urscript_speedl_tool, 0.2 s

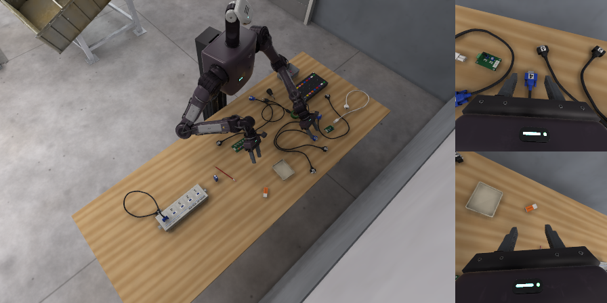R 136 1321 671, 26 77 -59, -50 -41 -76, 58. L 526 1450 916, 55 72 -43, -62 0 -79, 58. Base. Camera 1505, -2 88 48, 100 2 0

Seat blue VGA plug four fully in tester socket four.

speedl(in_tool([0.000, 0.000, 0.000, 0.00, 0.00, 0.00]), a=5) # right
rq_move(121) # right
speedl(in_tool([-0.002, 0.001, 0.005, 0.01, 0.06, -0.02]), a=5) # left
rq_move(121) # left
set_base([0.000, 0.000, 0.00])
